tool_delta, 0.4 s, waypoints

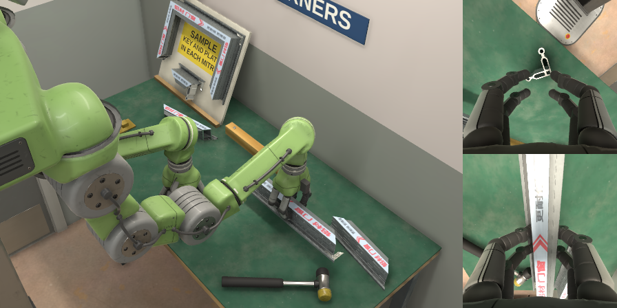R 148 1036 911, -1 100 0, 76 0 65, 14, tips 18 -14 146, 18 16 146, -18 16 146, -18 -14 146. L -125 1042 927, 0 100 1, -97 0 26, 32, tips 18 24 146, 18 -24 147, -18 -24 147, -18 24 146. Base. Camera 1119, 0 68 73, 100 0 0

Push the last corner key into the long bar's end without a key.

R501499499500500500486t500526486i501463479m501463479r500536479 L535507502499501459501t500500500i500499499m500499500r500499500 B500500500
